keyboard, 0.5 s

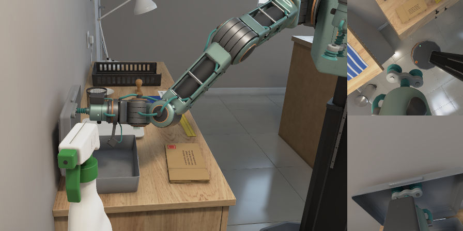R -267 343 847, -99 -5 -16, -16 -1 99, 0. L 340 146 719, -12 99 10, 64 0 77, 40. Camera 535, 2 38 93, 100 -4 0

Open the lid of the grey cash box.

R> a8 f1 s1 l3 z40
